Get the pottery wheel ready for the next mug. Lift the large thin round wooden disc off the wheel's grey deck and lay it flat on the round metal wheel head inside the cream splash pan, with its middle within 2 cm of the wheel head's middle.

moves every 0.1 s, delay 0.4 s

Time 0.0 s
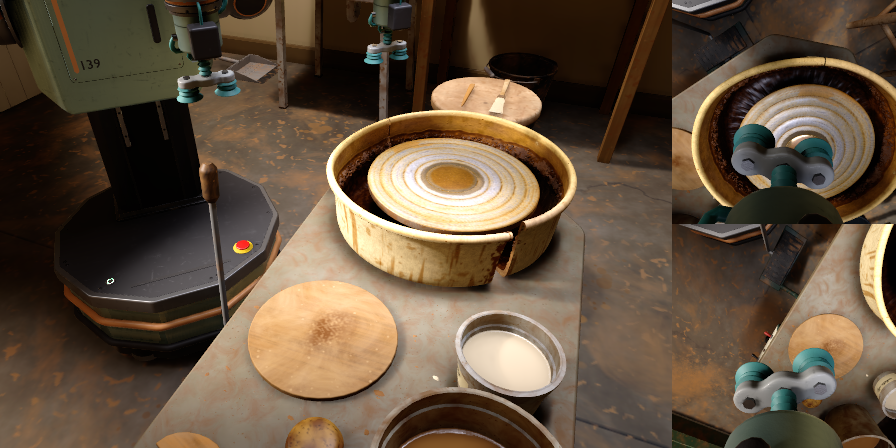C538 R460569405500600501593500538040e393504429 L523580468500600500593500537040e459484477

hold
R496500499 L498501494
R490500498 L494503483
R483500496 L490506470
R478499495 L487508461
R475499494 L486509455
R473500494 L485509452499500500500
R473500494 L484509450
R472500494 L484510451
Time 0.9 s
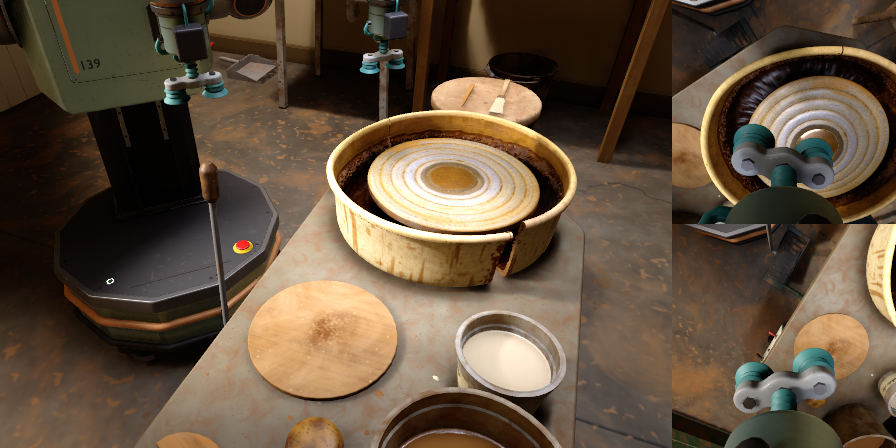C538 R454569404500600500593500538040e386502425 L520582456500600501593500537040e458486473

R474500495 L485510452e508507491
R476500495 L485509451
R479500495 L485510452
R482500496 L485513452499500501500
R487499497 L485515452
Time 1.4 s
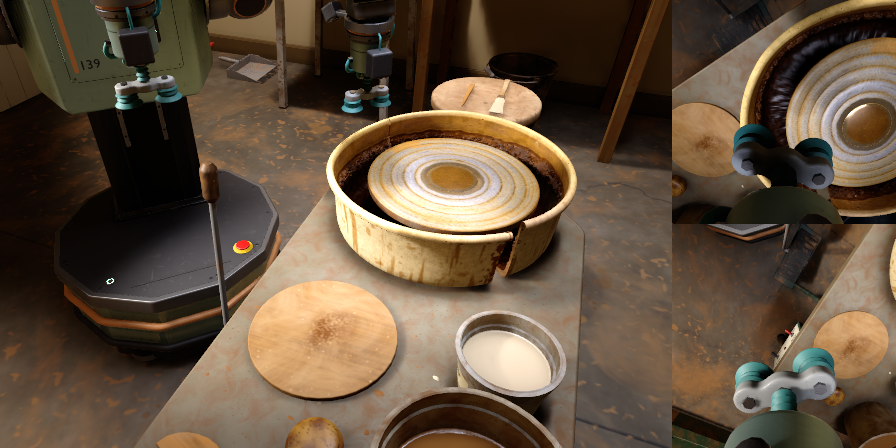C538 R439570400500600500593500538040e372499419 L512587430500600501593499537040e458492466

R492499498 L486517454
R495500499 L487521456
L487525457
L488529459499499500500
L489532462
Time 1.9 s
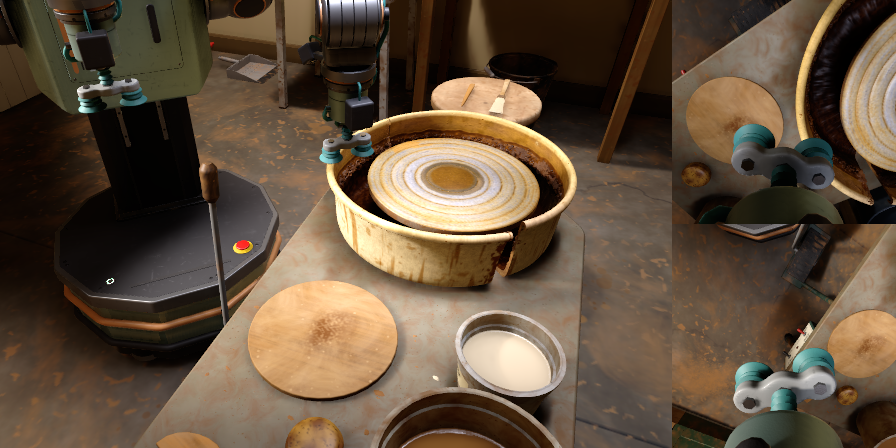C538 R431569398500600501593500538040e363498416 L504595405500600501593500537040e463501456

L490536466
L492541470
L494544477
L496544484
L498541490
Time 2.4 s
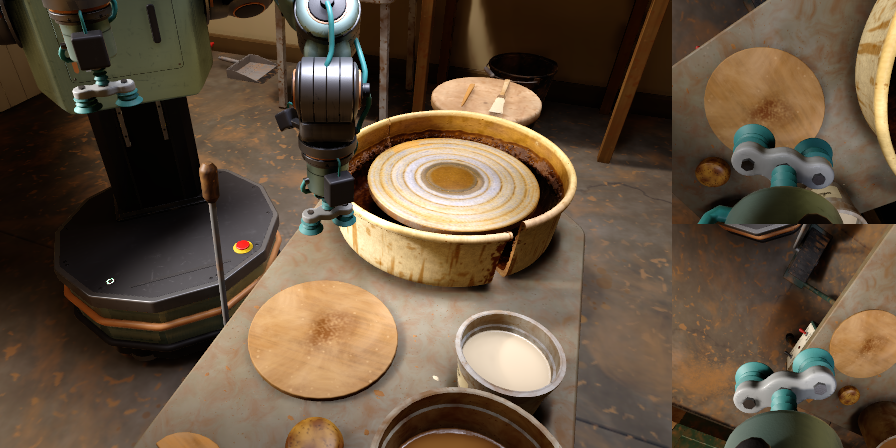C538 R430569398500600500593500538040e363498416 L498611384500600501593500538040e468518444

L499535495
L500527498499500500500
L500520499
L501512500
hold
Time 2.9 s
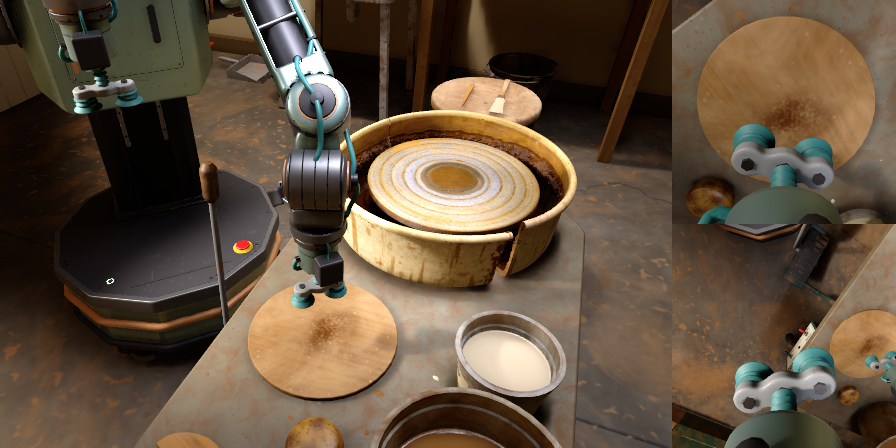C538 R430570398500600501593500538040e363498416 L496633375500600501593500537040e471536437

L500500500
hold
hold
L501506500
L503516500
L504521500
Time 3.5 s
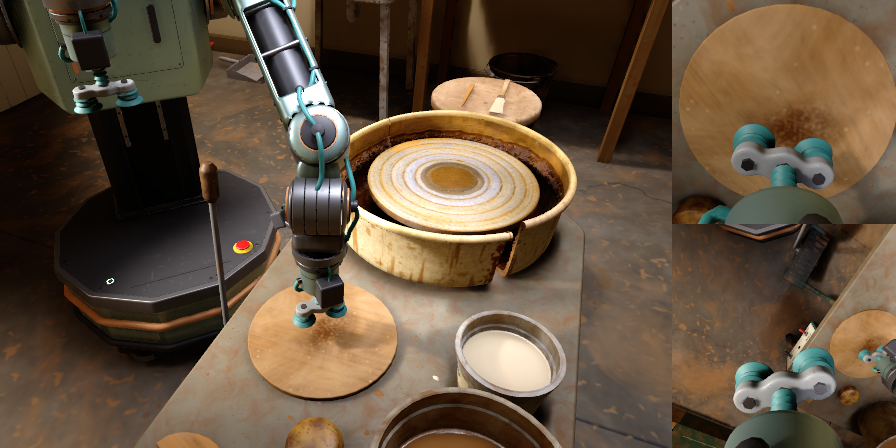C538 R430569398500600501593500538040e363498416 L496638375500600500593500537040e472540436

L503519500500500500460
L501515501
L500511500
L500507500
hold
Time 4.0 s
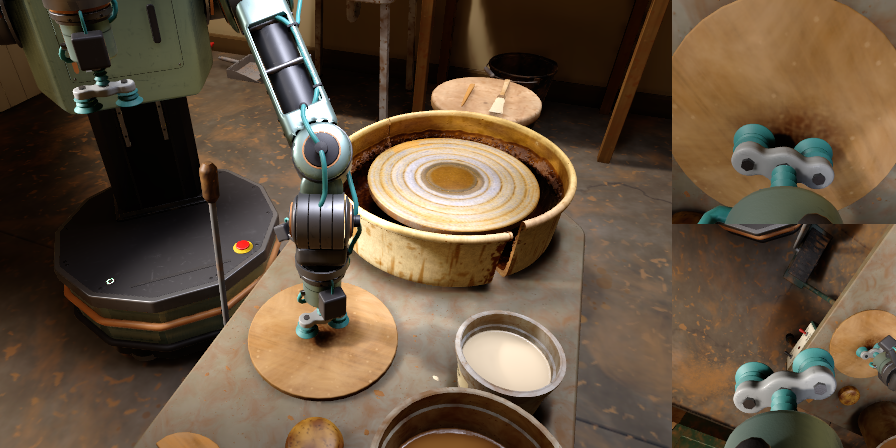C538 R430570398500600501593500538040e363498416 L497646375500600501593500537040e474546435

hold
L500501500
L500493500
L500483500
L499468500
L499456500
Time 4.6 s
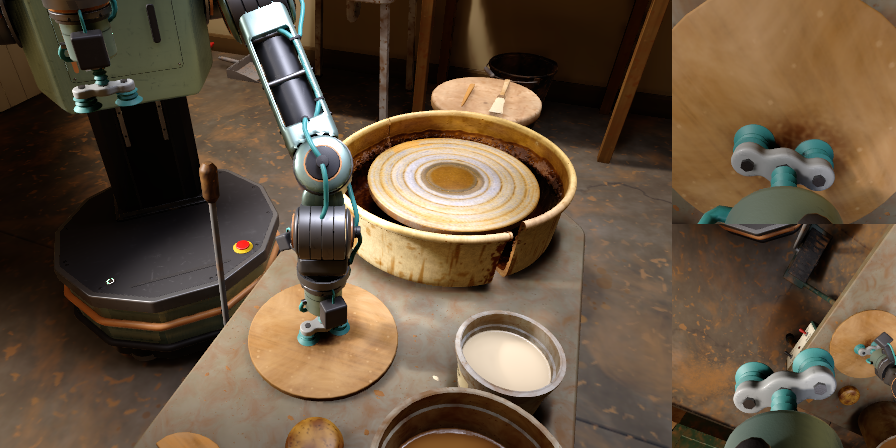C538 R430569398500600501593500538040e363498416 L497648375500600500593500537000e474548434

L500449500
L500448501500500500500
L503447504
L508448510
L516456520e499467516
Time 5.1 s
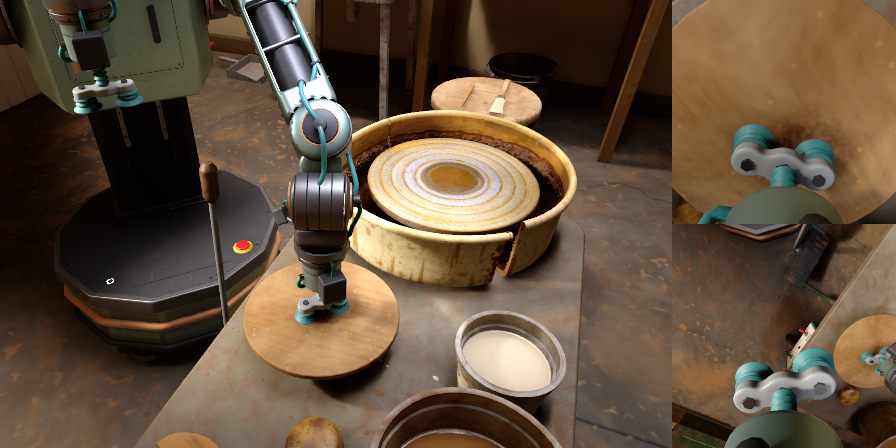C538 R430569398500600501593500538040e363498416 L497631375500600500593500537000e472535437

L523466529
L528478535
L532487539
L533494541
L534497542
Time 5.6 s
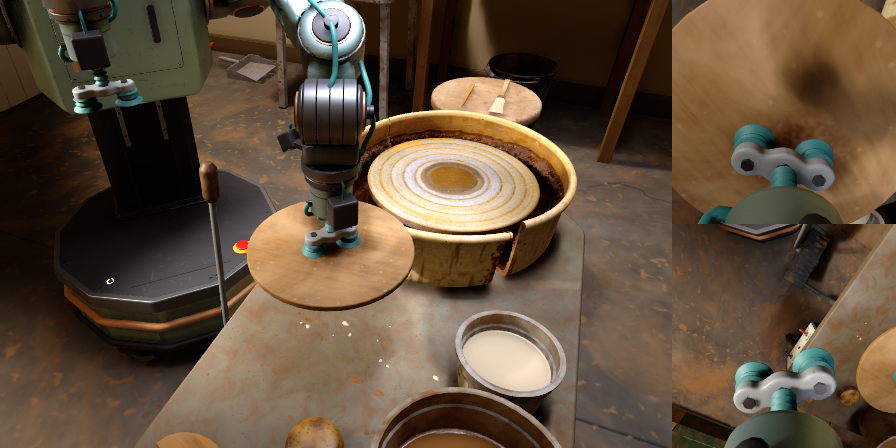C538 R430569398500600501593500538040e363498416 L503607383500600500593500538000e471517445

L533500541
L534500542
L534501542501501499500
L534501542
L533503541
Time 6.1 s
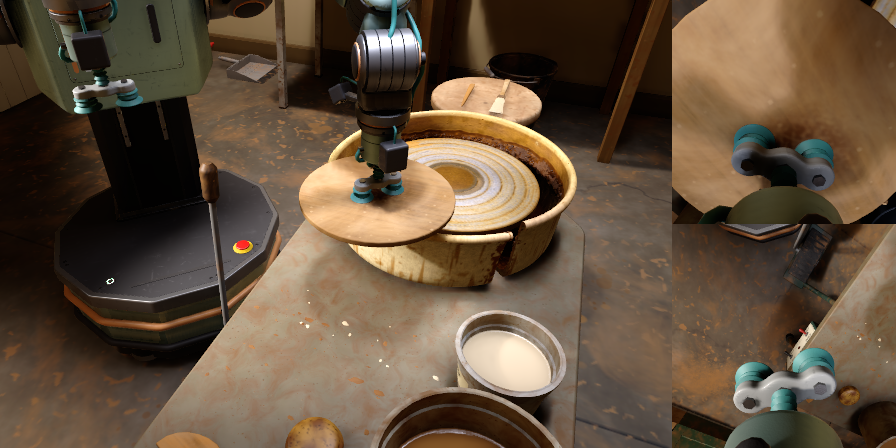C538 R430569398500600501593500538040e363498416 L520604405499600499593501538000e475508452

L534505541
L534508541
L532512539
L529517536
L526520532
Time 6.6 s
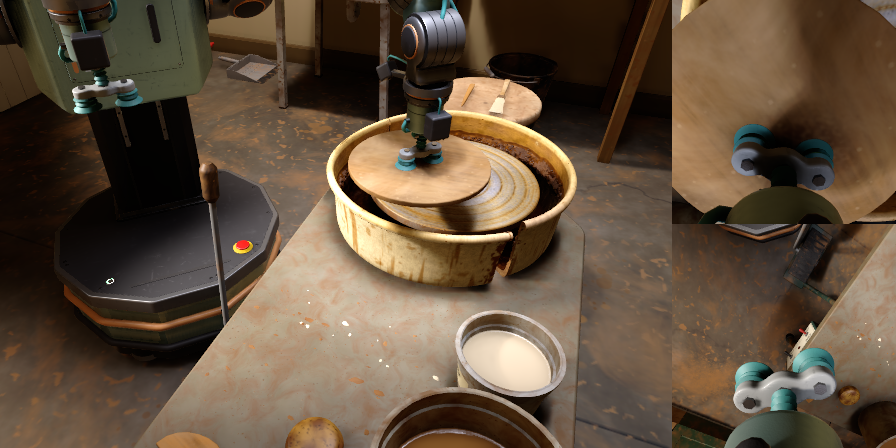C538 R430569398500600501593500538040e363498416 L538605428500600500593500537000e484505458

L519523523e519516498
L512524515
L506520508
L503515504
L501508501
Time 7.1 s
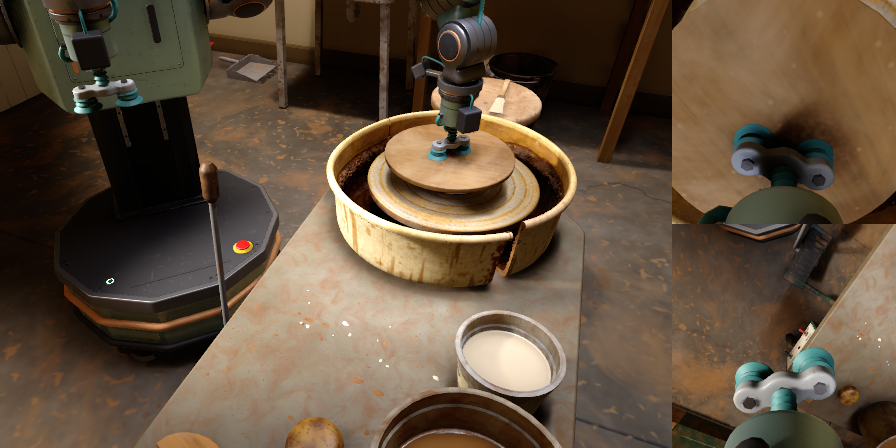C538 R430569398500600501593500538040e363498416 L551613445500600500593500537000e494509460

hold
hold
hold
hold
L499504500
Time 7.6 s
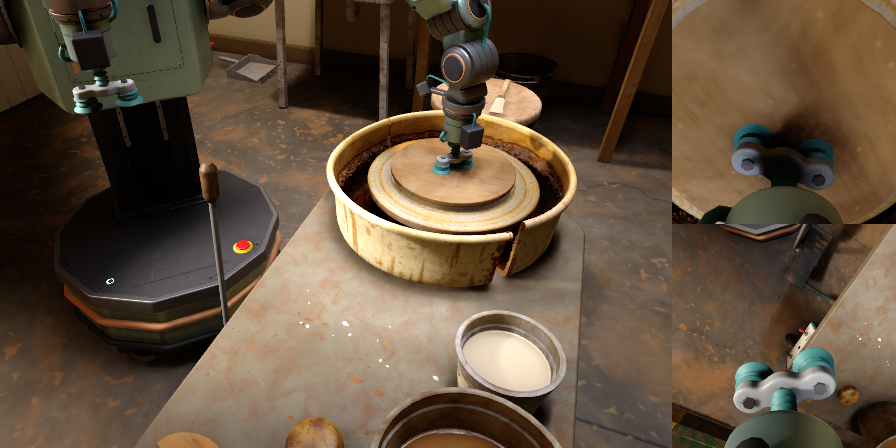C538 R430569398500600501593500538040e363498416 L554622448500600500593500537000e499516458

L499508500
L500508500
L500506499
L500503500
L500502500
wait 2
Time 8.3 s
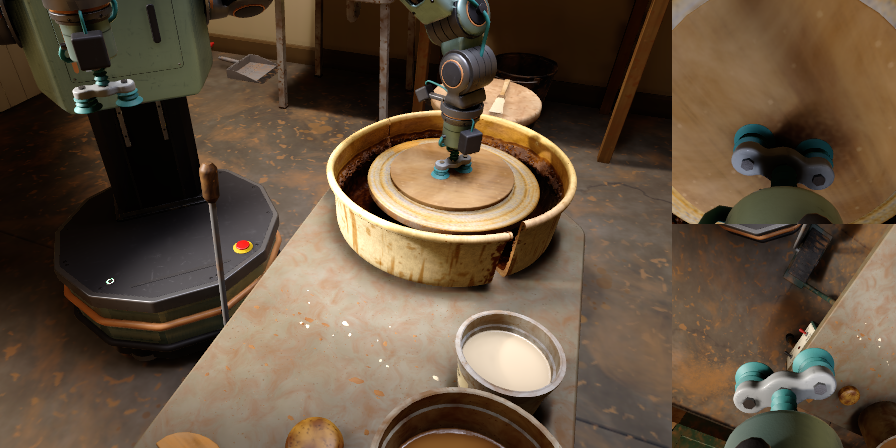C538 R430569398500600501593500538040e363498416 L554625448500600500593500537000e501517458

L500502500500499499530
hold
hold
hold
hold
hold
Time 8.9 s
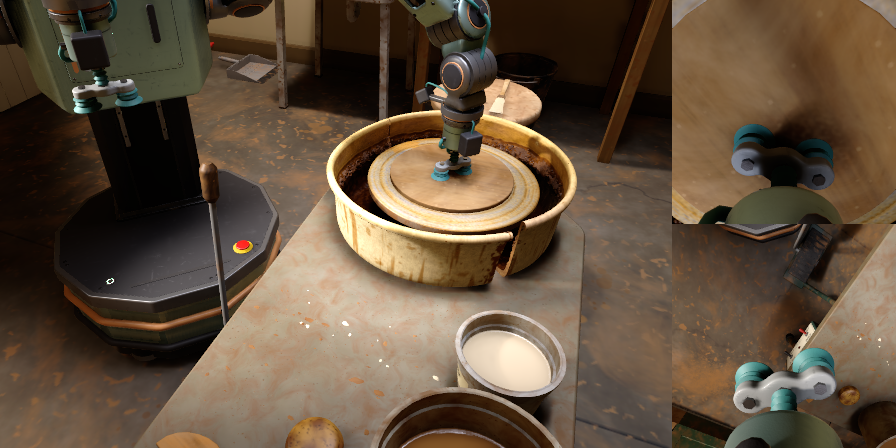C538 R430569398500600501593500538040e363498416 L554625448499600500593500538000e501518458

L500495501
L500485501
L499473500
L498462501
L495457503
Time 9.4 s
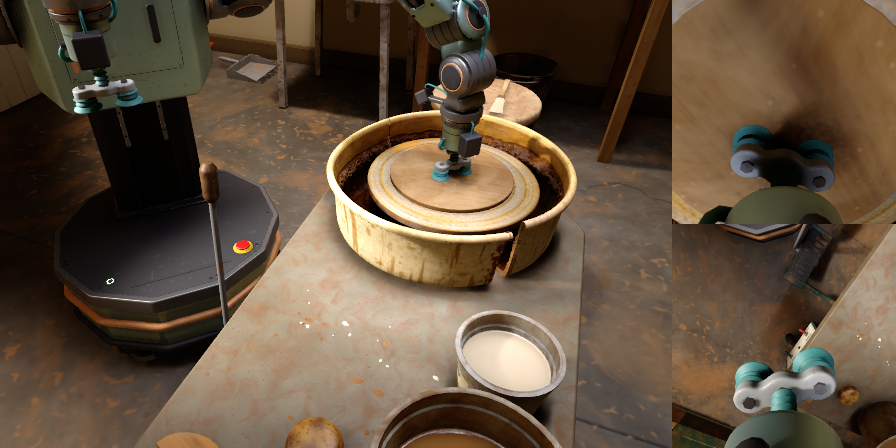C538 R430569398500600501593500538040e363498416 L554625448500600500593500538040e500517457

L491456507
L487458510
L484464512
L484471513e477481509
L485477512500501501500
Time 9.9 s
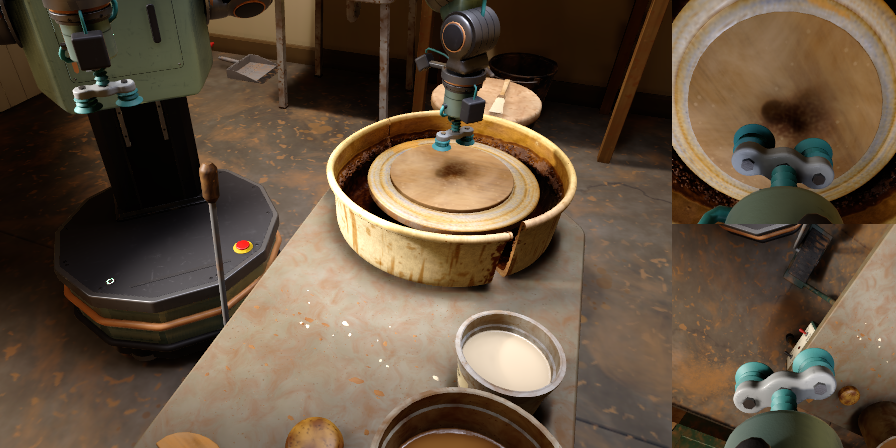C538 R430569398499600501593500538040e363498416 L551606449500600500593500538040e492504463

L489485508
L495494504
L499499501
hold
hold
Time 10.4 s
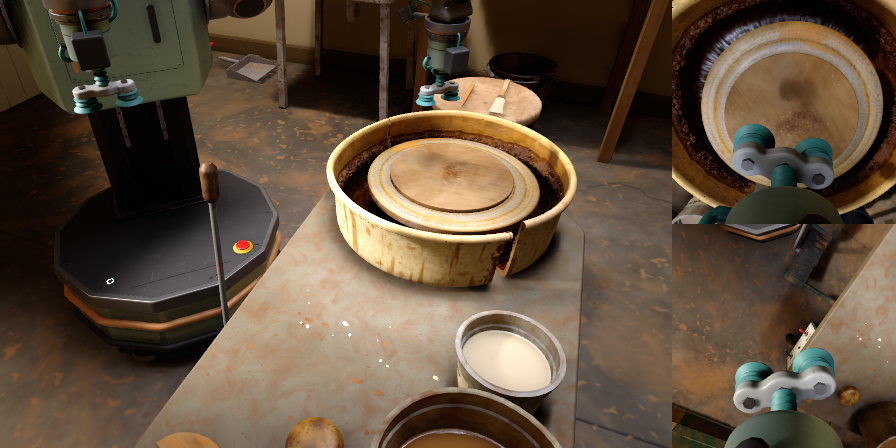C538 R430569398500600501593500538040e363498416 L544591455500600499593500537040e481494468

hold
hold
hold
hold
hold
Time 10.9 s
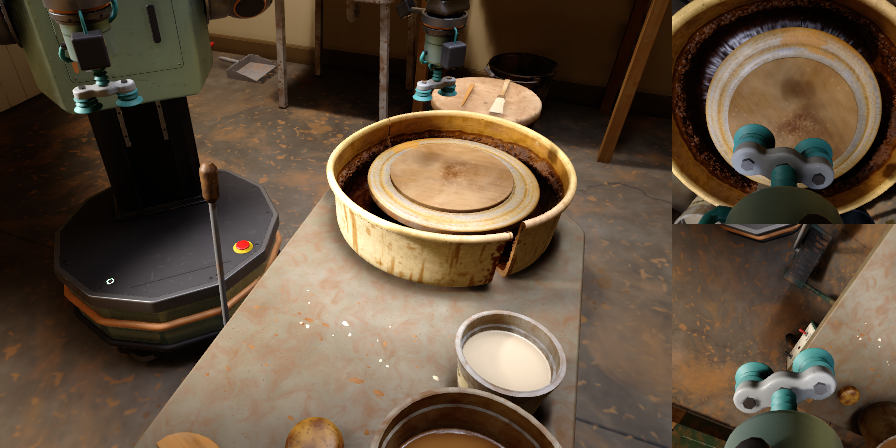C538 R430569398500600501593500538040e363498416 L543591455500600500593500537040e481494469

hold
hold
hold
hold
hold
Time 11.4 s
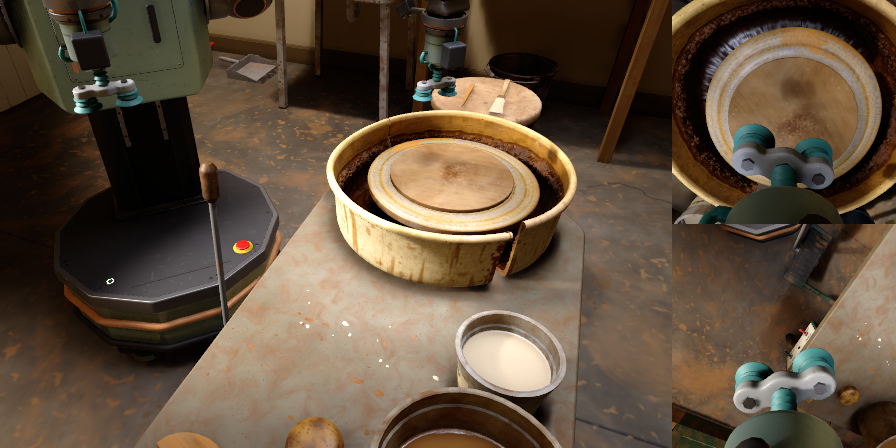C538 R430569398500600501593500538040e363498416 L543591455500600500593500537040e481494469

hold
L500500500
done
